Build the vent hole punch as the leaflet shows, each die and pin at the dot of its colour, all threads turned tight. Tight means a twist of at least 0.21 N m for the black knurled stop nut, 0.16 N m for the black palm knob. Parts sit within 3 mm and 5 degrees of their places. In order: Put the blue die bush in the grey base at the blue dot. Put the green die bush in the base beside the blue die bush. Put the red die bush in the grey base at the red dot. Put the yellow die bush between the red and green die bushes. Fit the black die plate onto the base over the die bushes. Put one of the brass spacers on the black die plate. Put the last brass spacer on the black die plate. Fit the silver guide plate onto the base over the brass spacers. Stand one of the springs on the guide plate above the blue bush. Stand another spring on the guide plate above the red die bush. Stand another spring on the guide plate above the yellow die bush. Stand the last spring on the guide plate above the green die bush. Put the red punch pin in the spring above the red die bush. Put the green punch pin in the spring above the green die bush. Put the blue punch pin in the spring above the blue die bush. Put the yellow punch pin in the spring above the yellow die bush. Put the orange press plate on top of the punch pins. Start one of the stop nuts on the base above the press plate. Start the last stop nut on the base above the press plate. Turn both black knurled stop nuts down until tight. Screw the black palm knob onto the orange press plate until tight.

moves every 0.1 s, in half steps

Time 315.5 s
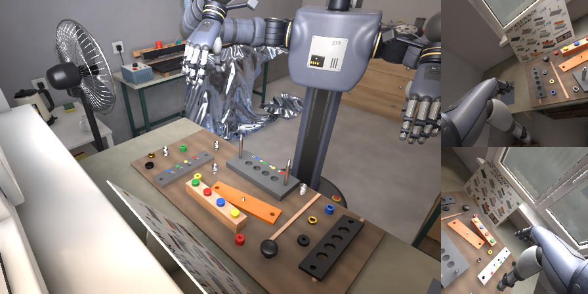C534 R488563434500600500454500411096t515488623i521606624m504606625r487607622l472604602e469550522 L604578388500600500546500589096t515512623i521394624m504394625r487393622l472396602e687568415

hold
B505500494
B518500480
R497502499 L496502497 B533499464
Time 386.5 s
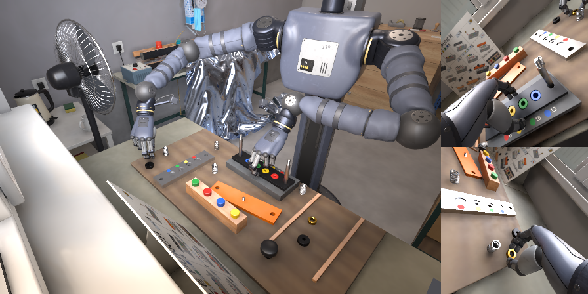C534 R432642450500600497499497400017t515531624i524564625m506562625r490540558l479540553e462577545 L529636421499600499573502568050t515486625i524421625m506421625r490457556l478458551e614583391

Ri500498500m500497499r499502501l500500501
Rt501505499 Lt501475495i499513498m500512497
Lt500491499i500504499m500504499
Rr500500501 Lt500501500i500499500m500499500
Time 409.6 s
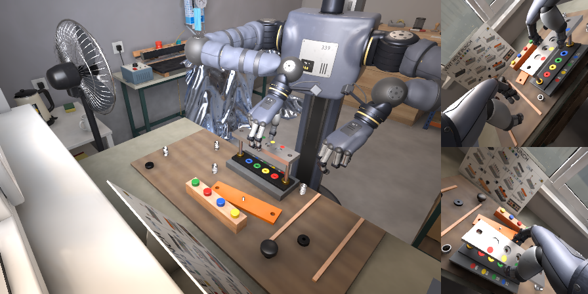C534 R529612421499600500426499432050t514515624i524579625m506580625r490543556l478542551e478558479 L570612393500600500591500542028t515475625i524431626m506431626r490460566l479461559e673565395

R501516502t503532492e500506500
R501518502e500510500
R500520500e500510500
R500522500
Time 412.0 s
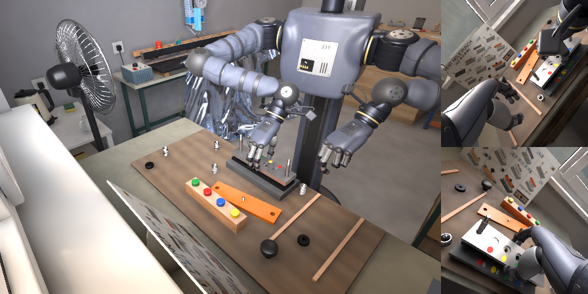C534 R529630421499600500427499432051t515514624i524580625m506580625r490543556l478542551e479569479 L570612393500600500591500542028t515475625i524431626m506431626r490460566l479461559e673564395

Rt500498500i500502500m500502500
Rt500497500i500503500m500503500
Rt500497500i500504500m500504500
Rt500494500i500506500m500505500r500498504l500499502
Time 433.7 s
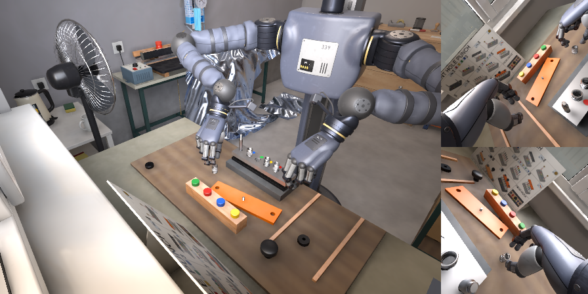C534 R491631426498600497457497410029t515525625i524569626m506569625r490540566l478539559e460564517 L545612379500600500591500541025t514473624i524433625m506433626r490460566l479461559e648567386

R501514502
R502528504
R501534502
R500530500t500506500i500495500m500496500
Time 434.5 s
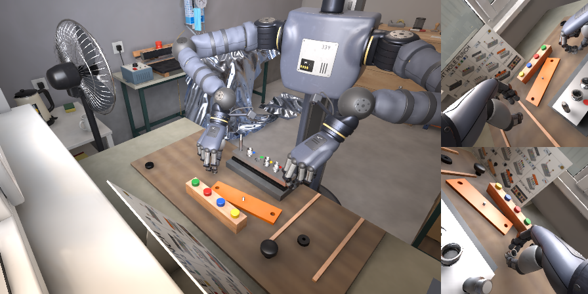C534 R491638427498600497457497410016t515532625i524562626m506563625r490540566l478539559e461568517 L545612379500600500591500541025t514473624i524433625m506433626r490460566l479461560e648567386

Rt501509498i499496499m500497499r500500498l501500499
Rt501513496i499494498m500496498r500500497l501500497
R500496500t501509497i499495498
R502480499m500495498r500500497
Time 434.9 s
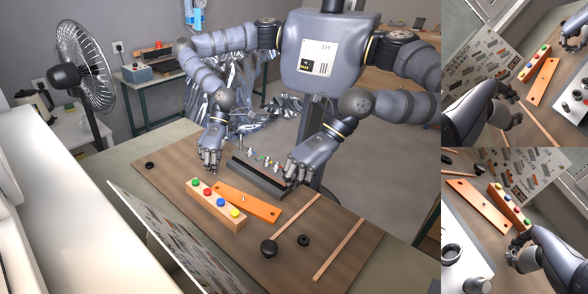C534 R491638427499600497457497410013t515534624i524561625m507563625r490540563l479540557e461568517 L545612379500600500591500541025t514473624i524433625m506433626r490460566l479461560e648567386

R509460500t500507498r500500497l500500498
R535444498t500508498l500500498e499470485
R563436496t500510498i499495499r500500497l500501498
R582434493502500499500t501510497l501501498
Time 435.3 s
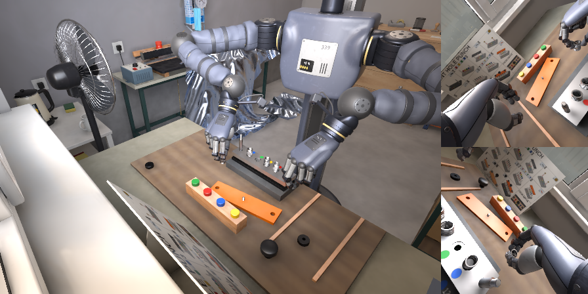C534 R500626426499600497457497410013t515534624i523560625m507563625r490540560l479540554e461563514 L545612379500600500591500541025t514473624i524433625m506433626r490460566l479461560e648567386

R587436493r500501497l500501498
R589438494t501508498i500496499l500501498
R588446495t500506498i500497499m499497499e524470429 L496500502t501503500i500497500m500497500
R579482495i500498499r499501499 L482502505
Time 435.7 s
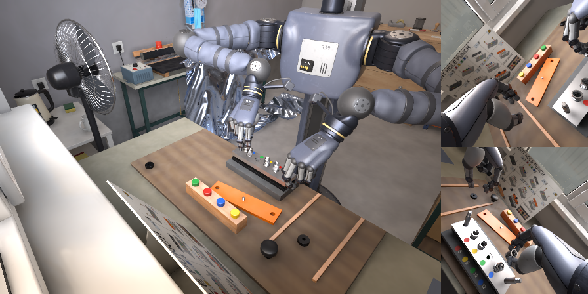C534 R519614425499600497457497410012t515534624i524560625m506563625r490541558l479541552e465558500 L544612379500600500591500541028t515475624i524432626m506432626r490460566l479461559e648567386

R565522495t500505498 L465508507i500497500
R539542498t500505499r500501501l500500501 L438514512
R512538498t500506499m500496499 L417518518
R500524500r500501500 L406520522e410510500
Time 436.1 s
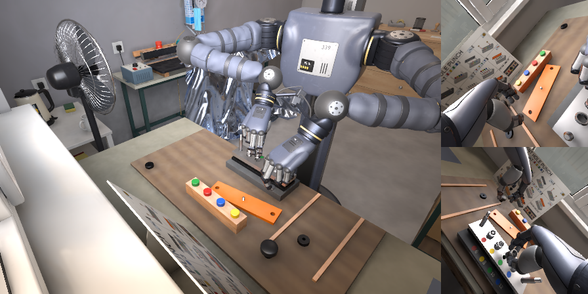C534 R526621424499600498457498410013t515534624i524560625m506563625r490542558l478541553e469562492 L531616382500600501591500541031t515476624i524430626m506430626r490460566l479461559e636569385

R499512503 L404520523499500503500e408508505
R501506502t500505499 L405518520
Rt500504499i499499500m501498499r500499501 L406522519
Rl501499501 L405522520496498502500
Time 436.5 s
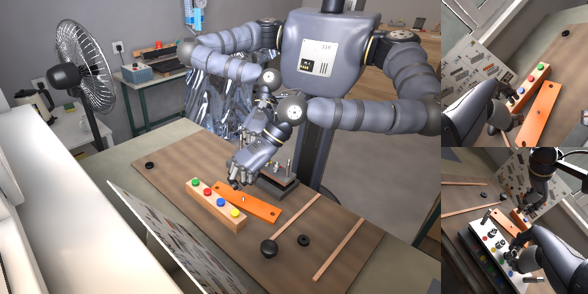C534 R526622425499600498457498410013t515533625i524560625m506563625r490542558l478541553e469563492 L510620386499600501591500541031t515476624i524430626m506430626r490460566l479461559e616572387

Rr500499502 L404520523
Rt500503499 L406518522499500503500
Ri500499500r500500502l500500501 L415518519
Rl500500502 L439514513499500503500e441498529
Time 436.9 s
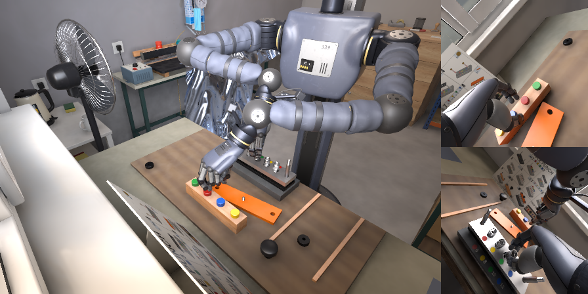C534 R526622425499600498457498410014t515533625i523561626m507563625r490541560l479540554e469563492 L491624391499600500591501541031t515476624i524430626m506430626r490460566l479461559e597574394

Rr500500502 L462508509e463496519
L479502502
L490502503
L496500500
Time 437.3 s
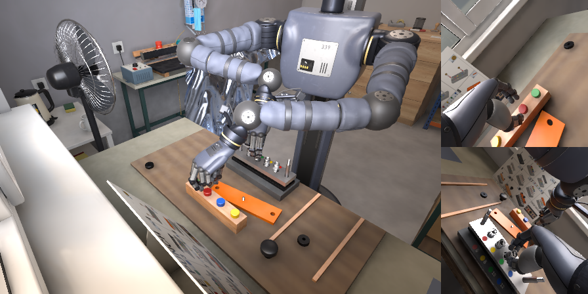C534 R526622425499600498457498410014t515533625i524561626m507563625r490541562l478540556e469563492 L487625391498600499591502541031t515476624i524430626m506430626r490460566l479461559e591574398

hold
hold
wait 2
R502500499497500499500 L501514502
R504500498494500497500 L501526502498500501500
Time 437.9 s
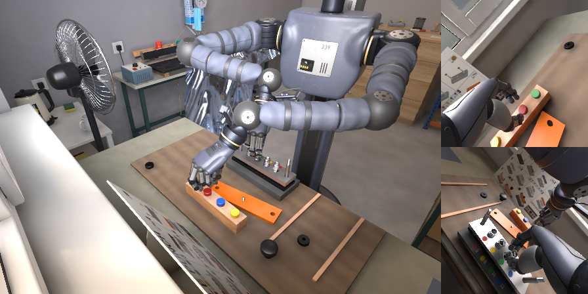C534 R526622424499600497457497410014t515533625i524561626m507563625r490541562l478540556e469564492 L487626391498600499591503541031t515476624i524430626m506430626r490460566l479461559e591574398

L501532502
R502502499497500499500 L500528500t500496500i500505500m500505500
R500506500 L500518500t500495500i500506500m500506500
R500508500 L501508502
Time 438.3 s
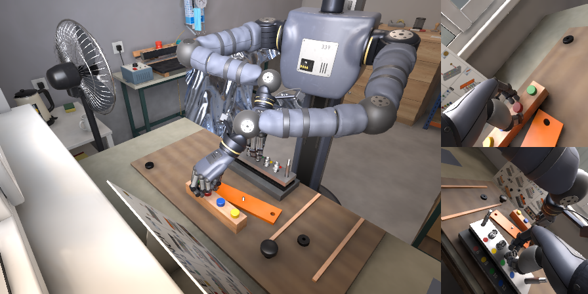C534 R527623424500600495457495410014t515533625i524561626m507563625r490541562l478540556e469565493 L487632391497600499591503541025t515474624i524433626m506434626r490460566l479461559e591578399

R500506500 Lt500496500i500504500m500504500
R500506500 Lt500499499m500502499
R500506500 Lt500492498i499505499m500505498r500500498l500500499
Lt500491498m500505498r500500497l500500497
